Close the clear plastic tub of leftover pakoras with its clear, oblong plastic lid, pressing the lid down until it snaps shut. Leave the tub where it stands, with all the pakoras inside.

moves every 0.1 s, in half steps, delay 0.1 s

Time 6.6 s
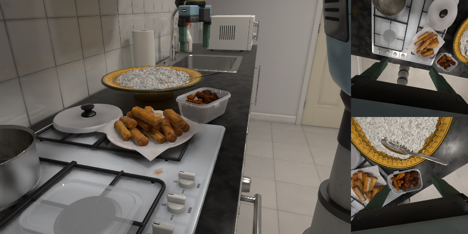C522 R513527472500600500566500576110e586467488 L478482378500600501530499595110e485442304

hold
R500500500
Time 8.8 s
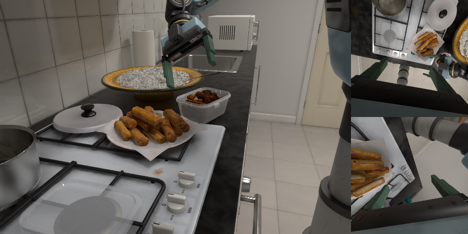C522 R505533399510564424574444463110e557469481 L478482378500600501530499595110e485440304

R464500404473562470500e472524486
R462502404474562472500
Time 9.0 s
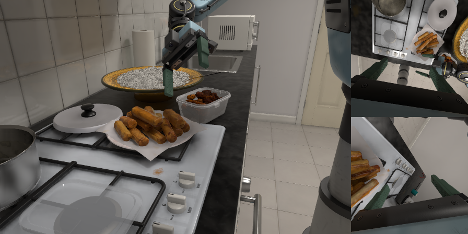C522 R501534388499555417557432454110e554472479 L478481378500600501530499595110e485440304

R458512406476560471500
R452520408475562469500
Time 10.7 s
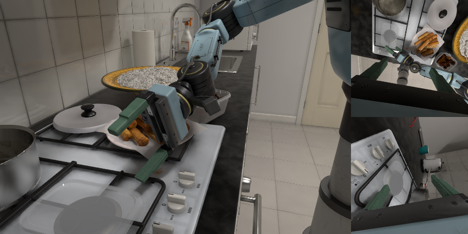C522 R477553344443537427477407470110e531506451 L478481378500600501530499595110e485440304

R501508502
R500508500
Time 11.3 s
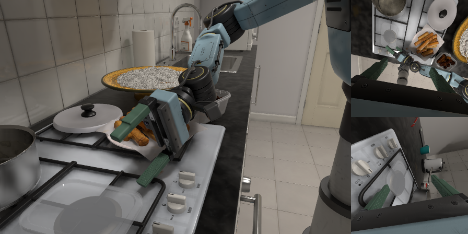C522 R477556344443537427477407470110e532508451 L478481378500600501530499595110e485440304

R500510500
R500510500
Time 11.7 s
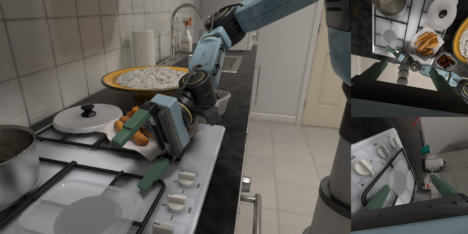C522 R477559344443537427477407470110e533511450 L478481378500600501530499595110e485440304

R500510500
R500510500
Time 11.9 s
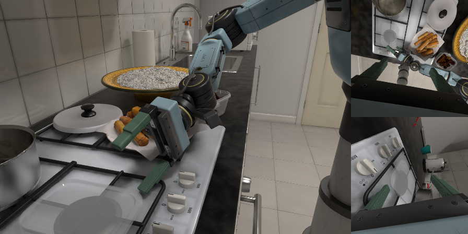C522 R477560344443537427477407470110e534512450 L478481378500600501530499595110e485440304

R500510500
R500510500
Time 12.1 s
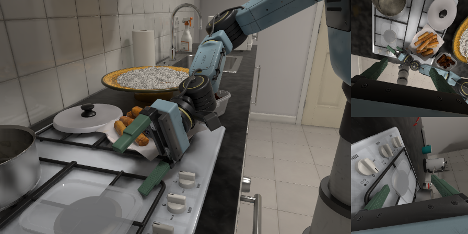C522 R477561344443537427477407470110e534513450 L478481378500600501530499595110e485440304

R500510500
R500510500
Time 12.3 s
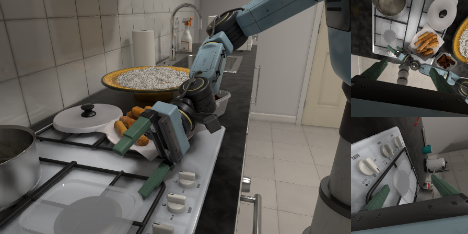C522 R477562344443537427477407470110e535514450 L478481378500600501530499595110e485440304

R500512500
R500500500
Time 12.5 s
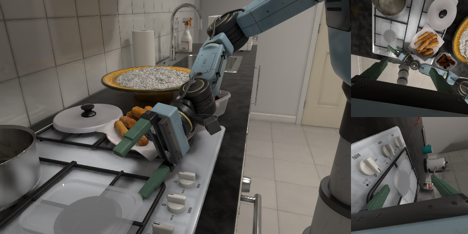C522 R477562345443537427477407471109e535515450 L478481378500600501530499595110e485440304

hold
hold
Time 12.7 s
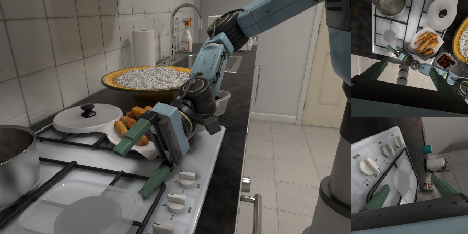C522 R477562344443537427477407470110e535514450 L478482378500600501530499595110e485440304

hold
hold
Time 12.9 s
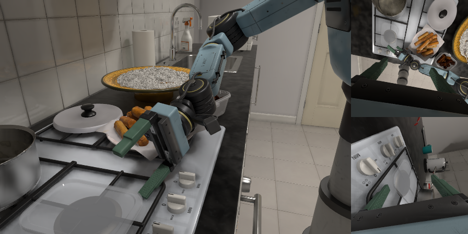C522 R477562344443537427477407471110e535514450 L478481378500600501530499595110e485440304

hold
R495500494
R489498486
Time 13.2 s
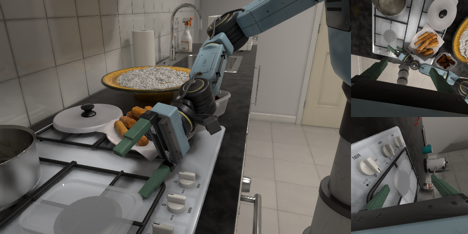C522 R477562344443537427477407470110e534514449 L478481378500600501530499595110e485440304

R486498481
R487498485
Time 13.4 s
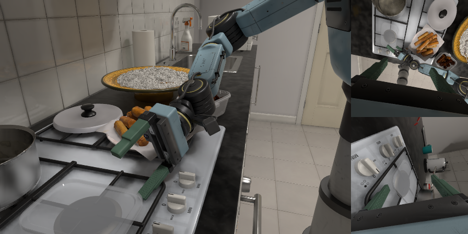C522 R476562343443537427477407470110e533514447 L478481378500600501530499595110e485440304

R491500492
R498500497500500500460
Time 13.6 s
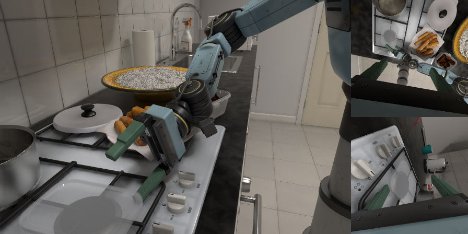C522 R475562341443537427477407470110e532514446 L478481378500600501530499595110e485440304

R500500500500500500460
R500500500500500500460
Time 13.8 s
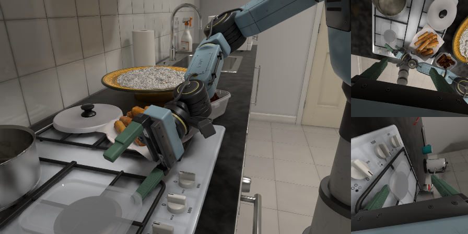C522 R474562341443537427477407470094e532514446 L478481378500600501530499595110e485440304

R500500500500500500460
R500500500500500500460
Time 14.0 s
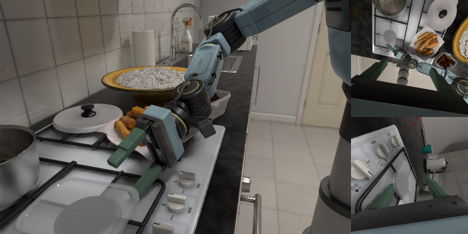C522 R474562341443537427477407470070e532514446 L478481378500600501530499595110e485440304

R500500500500500500460
R500500500500500500460
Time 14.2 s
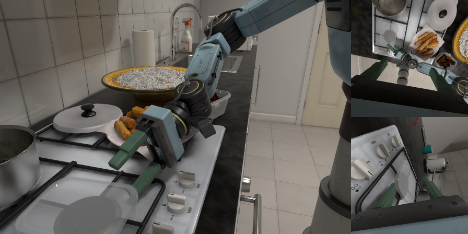C522 R474562341443537427477407470064e532514446 L478481378500600501530499595110e485440304

R500500500500500500460
R500500500500500500460
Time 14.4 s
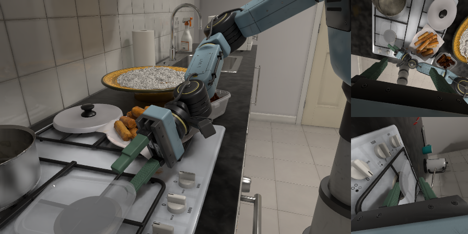C522 R474562341443537427477407470036e532514446 L478481378500600501530499595110e485440304

R500500500500500500471
hold
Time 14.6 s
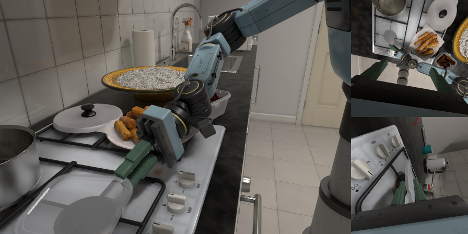C522 R474562341443537427477407470009e532514446 L478481378500600501530499595110e485440304

hold
hold
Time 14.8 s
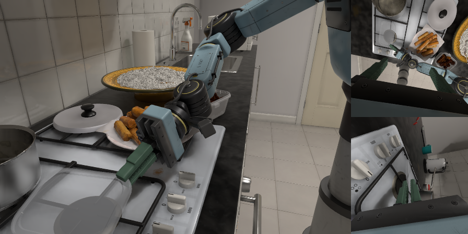C522 R474562341443537427477407471007e532514446 L478481378500600501530499595110e485440304

hold
hold
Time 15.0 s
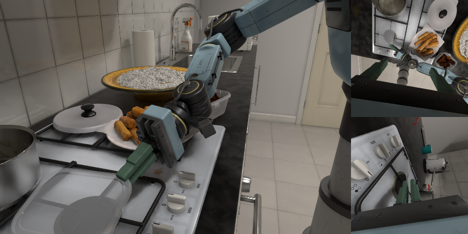C522 R474562341443537427477407471007e532514446 L478481378500600501530499595110e485440304

R502486503498500501500
R506468508497502502500
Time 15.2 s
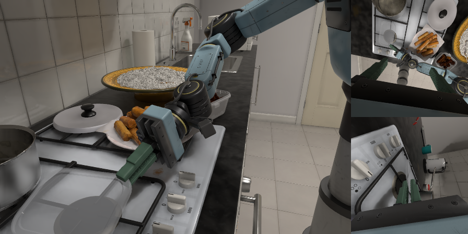C522 R475561341443536426477407471007e533514447 L478481378500600501530499595110e485440304

R509442516495506506500
R513426528492512509500
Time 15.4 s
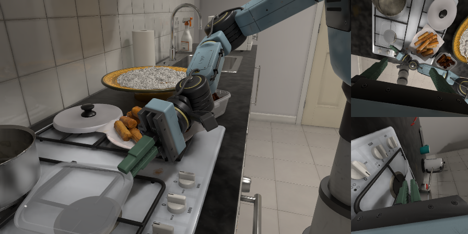C522 R476555343441534427479406473007e533512449 L478481378500600501530499595110e485440304

R519424546492526509500
R523430562492540509500
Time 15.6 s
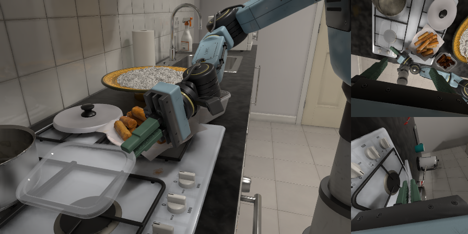C522 R478547348433530432479405478007e537511454 L478481378500600501530499595110e485440304

R527442574493550508500e544522532
R529454580496554508500e543530521
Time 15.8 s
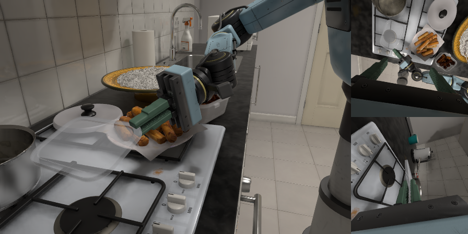C522 R480542353425527440479404483007e539512457 L478481378500600501530499595110e485440304

R530474585497556510500e546542508
R528492586498556511500e546550498
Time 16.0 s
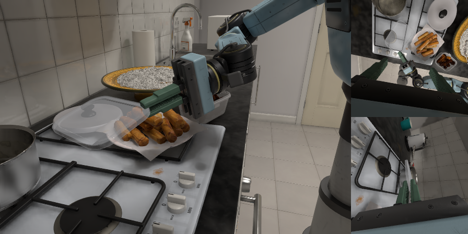C522 R484537365411524461479403490007e546517460 L478481378500600501530499595110e485440304

R529500590498558511500e546554491
R529506590498558511500e542552486
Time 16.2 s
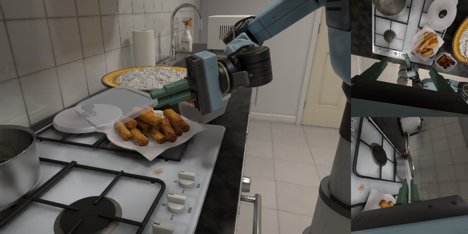C522 R487537374404520481481402495007e551523459 L478481378500600501530499595110e485440304

R532508591498558511500e540548483
R535508588500556510500e536542481
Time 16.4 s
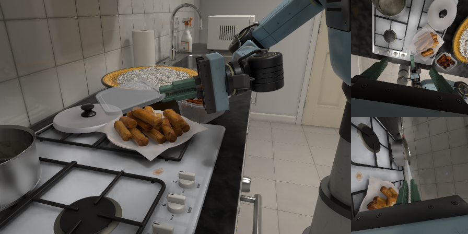C522 R490537384401516501484401499007e555527458 L478481378500600501530499595110e485440304

R541510586500558510500e539544479
R547514584502556509500e557552473
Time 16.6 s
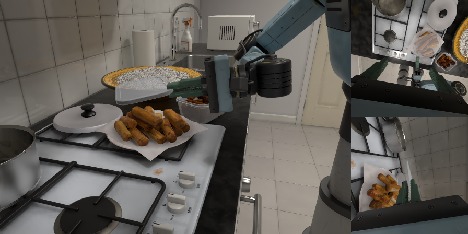C522 R494538392402514517486401502007e557530457 L478481378500600501530499595110e485440304

R556520583503558508500e581562468
R563524583505558506500e592562462
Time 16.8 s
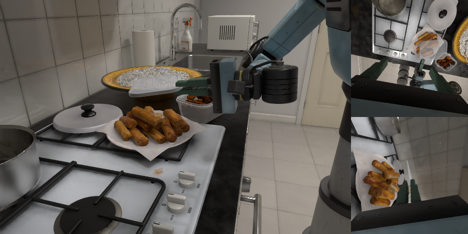C522 R501540403410510542491401504007e568538453 L478481378500600501530499595110e485440304

R569526581506558505500e595554460
R571528577506556505500e594544458
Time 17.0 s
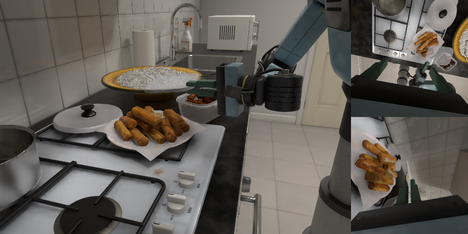C522 R508543412421508561493400504007e578544449 L478482378500600501530499595110e485440304

R571528572506554505500e591534455
R566526566505550506500e584528453
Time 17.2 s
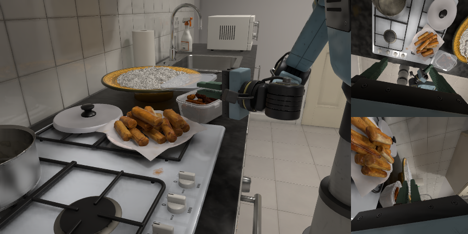C522 R514545418431506572495400503007e583546447 L478481378500600501530499595110e485440304

R551520549504538505500e565518460
R533512531504524502500e542512469
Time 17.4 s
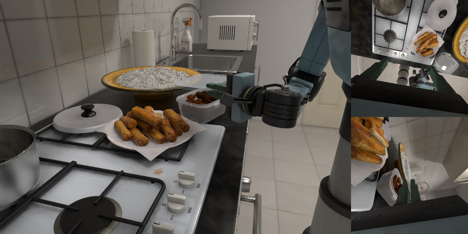C522 R522548426447503585498400502007e595550440 L478481378500600501530499595110e485440304

R516506515503512500500e521506485
R505502504500504500500
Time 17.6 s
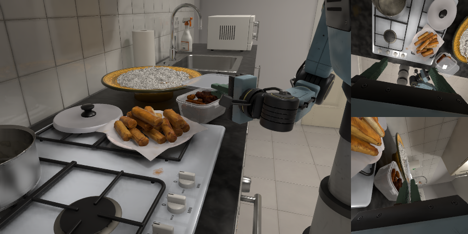C522 R523549428451502587499400501007e597550439 L478482378500600501530499595110e485440304

hold
hold
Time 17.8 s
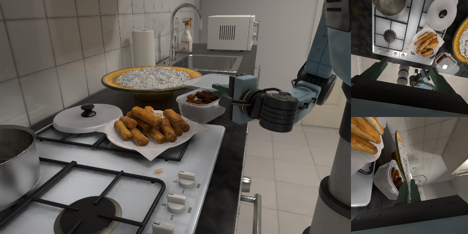C522 R524549428452502588499400502007e598551438 L478481378500600501530499595110e485440304

hold
hold
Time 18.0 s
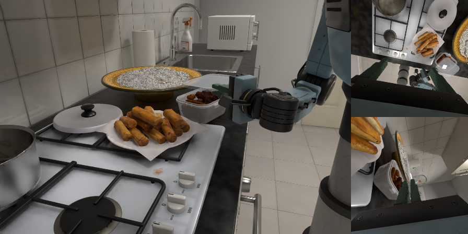C522 R524549428452502588499400502007e598551438 L478481378500600501530499595110e485440304

hold
hold
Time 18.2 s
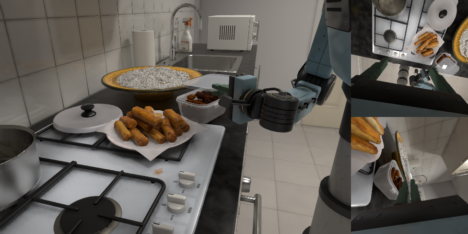C522 R524549428452502588499400502007e598551438 L478481378500600501530499595110e485440304

R497512502
R495522504e513502491
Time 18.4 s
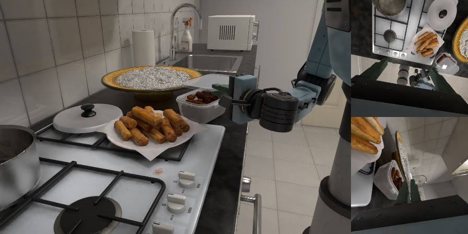C522 R523550428452502588499400502007e598551438 L478481378500600501530499595110e485440304

R494532505501498502500e523504481
R492536506e526506478
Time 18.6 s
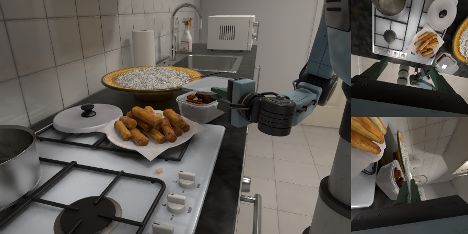C522 R523553429451502587499400501007e601551436 L478481378500600501530499595110e485440304

R492538506503498500500e522506476
R494536505e519504476
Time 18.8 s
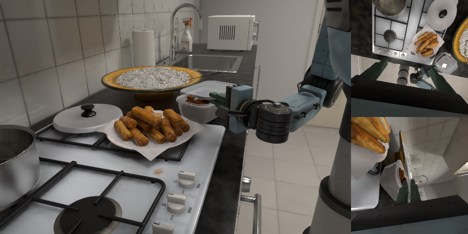C522 R522557430451501587499400500007e603552433 L478481378500600501530499595110e485440304

R495526504e516504478
R497516500500500500529e513502483
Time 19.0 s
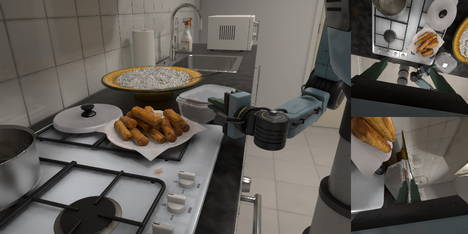C522 R521560430451500587500400500007e605552431 L478481378500600501530499595110e485440304

Re507502492
hold
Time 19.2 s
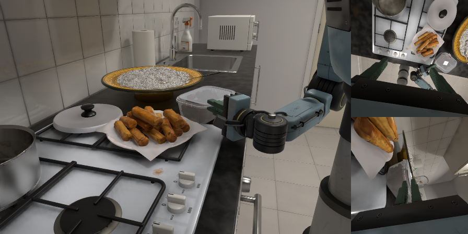C522 R521561430451500587500400500024e605552430 L478481378500600501530499595110e485440304

hold
hold
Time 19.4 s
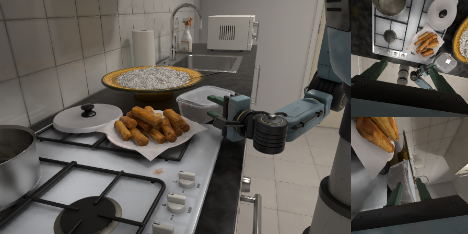C522 R521561430451500587500400500036e605552430 L478482378500600501530499595110e485440304

hold
hold
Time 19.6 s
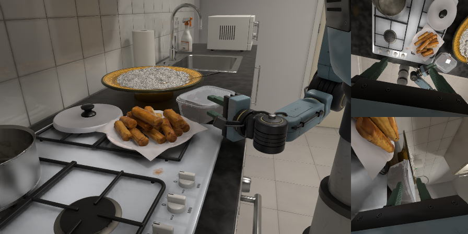C522 R521561430451500587499400500036e606552430 L478481378500600501530499595110e485440304

hold
hold
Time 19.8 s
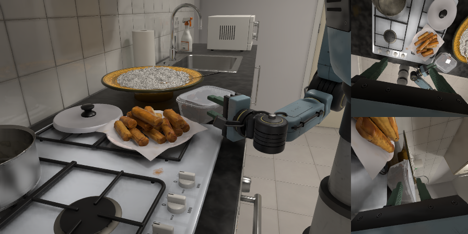C522 R521561430451500587499400500036e605552430 L478481378500600501530499595110e485440304

hold
hold
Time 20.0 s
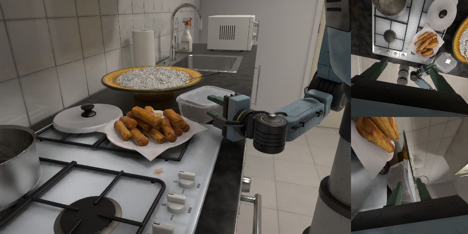C522 R521561430451500587499400500036e605552430 L478481378500600501530499595110e485440304

hold
R516500488e520500483
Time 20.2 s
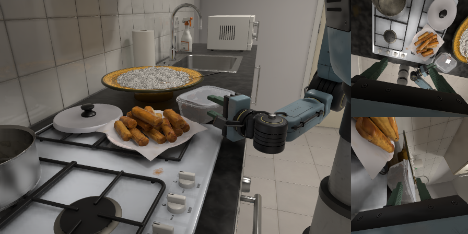C522 R521561430451500587499400500036e605552430 L478481378500600501530499595110e485440304

R530500480498500501490e539500472
R536500496493500498500e542494489
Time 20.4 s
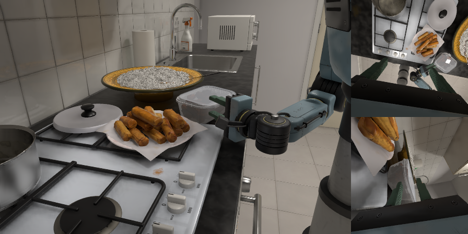C522 R524561428451501587500400500035e610552427 L478481378500600501530499595110e485440304

R535500521488500494477
R540502540486500491500
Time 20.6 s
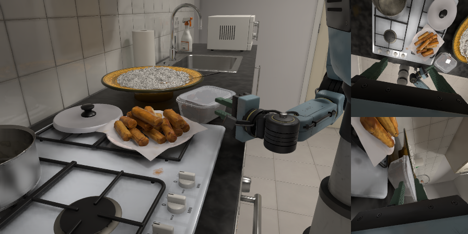C522 R528561430451505587497400505012e614551428 L478481378500600501530499595110e485440304

R544502547483500490488
R544500547484500492500
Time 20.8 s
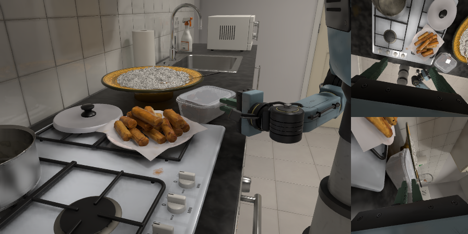C522 R532562434451511586494401509005e617550430 L478482378500600501530499595110e485440304

R538500542485500493500
R515500531491500494500
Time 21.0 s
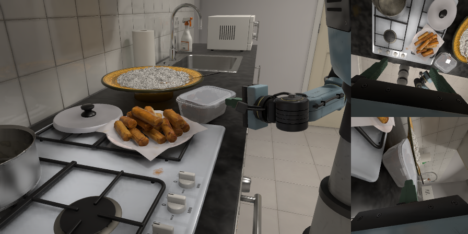C522 R537561440451519585491402517000e624544438 L478481378500600501530499595110e485440304

R494500522
R485500516
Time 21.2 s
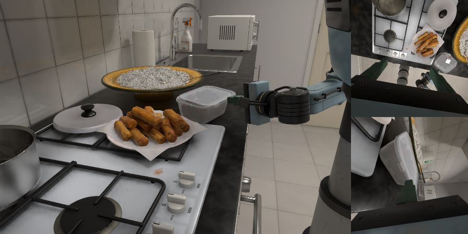C522 R537562442451521585490402518000e624543440 L478481378500600501530499595110e485440304

R483500515
R485500513
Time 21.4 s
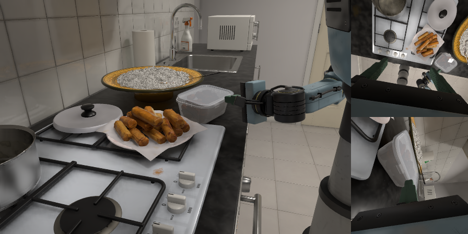C522 R535562444452521585490402518000e623543440 L478481378500600501530499595110e485440304

R488500511
R492500509
